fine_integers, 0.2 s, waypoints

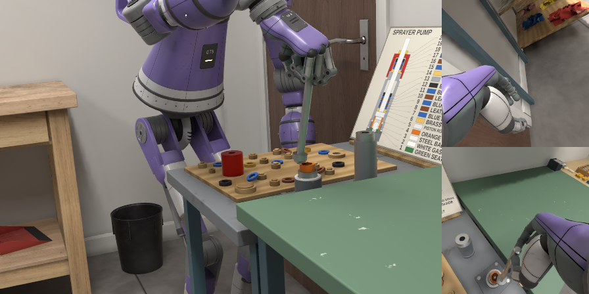R 673 -261 991, -20 24 -95, 97 19 -15, 3, tips 18 34 106, 18 58 108, 7 45 62, -10 43 55. L 197 276 435, 0 0 -100, -100 1 0, 34, tips 15 -22 124, 21 -72 125, 4 -71 126, -12 -72 122. Base. Camera 1365 -990 1121, -78 59 -22, 62 78 -7
67302,-26062,99135,-18231,-21620,-822,289,1756,3365,10627,1834,5760,10809,650,4548,6247,-989,4281,5538,19719,27634,43461,-22145,22278,18,3423,1522,-2234,12443,2099,-7175,12534,413,-7139,12555,-1244,-7210,12164,0,0,0

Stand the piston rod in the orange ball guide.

67181,-24666,98985,-18220,-21625,-817,14,1859,4317,10086,2040,4659,10154,653,4550,6239,-987,4284,5531,19710,27641,43463,-22144,22278,13,3442,1476,-2245,12487,2093,-7122,12537,415,-7153,12560,-1248,-7254,12167,-7,2,0
